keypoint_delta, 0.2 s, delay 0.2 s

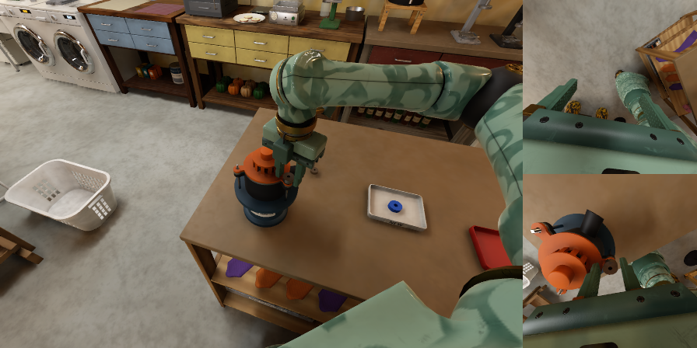R 59 370 326, 0 100 -1, 80 -1 -61, 35. L -508 216 91, 0 100 0, 92 0 39, 110. Base. Head -23 48. Camera 573, 0 74 67, 100 0 0

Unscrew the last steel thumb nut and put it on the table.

R500500500547500521453499478 L500500500 B500500500
